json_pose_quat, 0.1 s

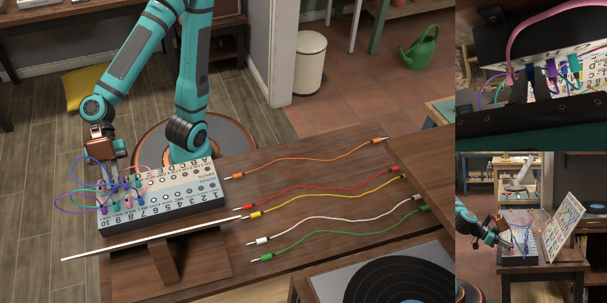R 507 -126 872, 80 27 -53, -31 95 0, 13. Camera 1148 280 1726, -67 -7 -74, -5 100 -6
{"arm": {"position": [0.507, -0.126, 0.872], "rotation": [0.478, -0.139, 0.864, 0.078], "gripper": 0.013}}

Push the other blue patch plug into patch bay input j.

{"arm": {"rotation": [0.476, -0.139, 0.865, 0.078], "gripper": 0.026}}
